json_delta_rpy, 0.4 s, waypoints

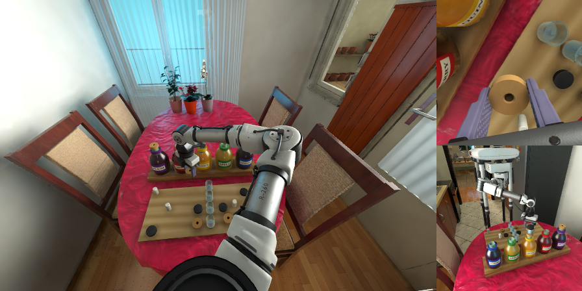R 738 27 911, 1 0 -100, -78 -63 0, 42. Base. Head -11 40. Camera 253 -17 1469, 75 -15 -64, -20 -98 0

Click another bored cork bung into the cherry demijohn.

{"arm": {"position": {"x": 97.1, "y": 30.9, "z": 91.8}, "rotation": {"roll": 0.1, "pitch": -0.1, "yaw": 14.0}, "grip": 0.18}}
